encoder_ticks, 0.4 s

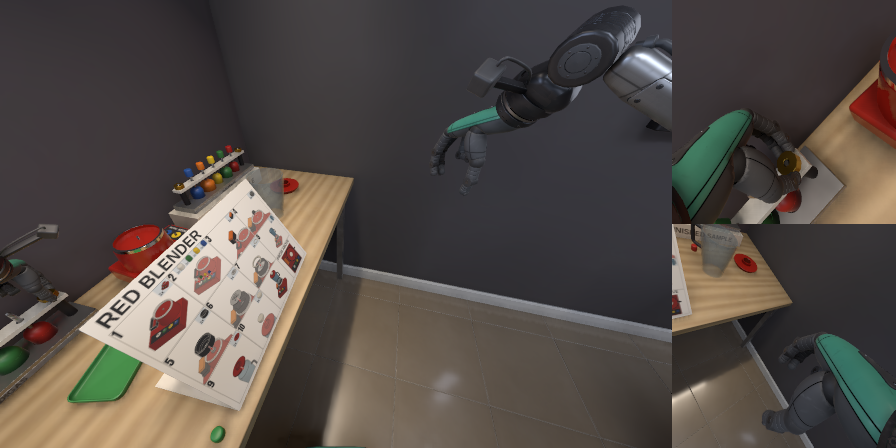R joints 86 61 -58 110 77 -84 31, 497 -219 366, -1 1 -100, 97 26 -1, 63, tips 15 7 125, 24 85 125, 6 85 125, -10 40 66, -22 39 59. L joints -5 64 17 81 37 -66 50, 416 680 110, 1 0 -100, -51 -86 -1, 22, tips 16 -25 124, 24 -62 125, 6 -63 124, -10 -43 57, -22 -41 52. Torso joints 320. Base. Head 0 36. Camera 111 -1 567, 78 0 -63, 0 -100 0
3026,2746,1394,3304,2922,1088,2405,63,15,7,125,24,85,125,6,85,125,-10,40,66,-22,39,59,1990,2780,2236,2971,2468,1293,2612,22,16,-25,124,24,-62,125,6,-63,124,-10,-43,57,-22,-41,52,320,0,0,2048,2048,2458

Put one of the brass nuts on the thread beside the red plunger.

3026,2744,1393,3303,2921,1087,2405,63,15,7,125,24,85,125,6,85,125,-10,40,66,-21,39,59,1936,2790,2317,2876,2809,1431,2011,7,16,-43,120,23,-56,123,6,-57,122,-10,-43,56,-22,-41,52,320,0,0,2048,2046,2456
